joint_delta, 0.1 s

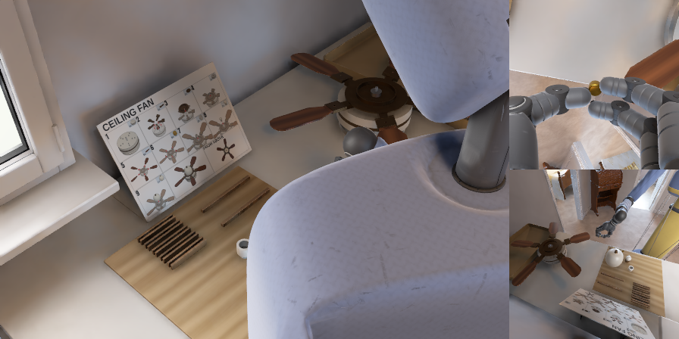R joints 19 23 -31 105 -9 -102 68, 782 -249 937, 36 -39 -85, 75 -42 51, 2, tips 0 -15 159, 15 15 161, -15 4 158. Torso joints 916. Base. Camera -278 233 1996, 74 -11 -66, -17 -98 -3

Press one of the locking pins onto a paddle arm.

R538440586421489490401498t500505497i500492496m500500500 B500500500
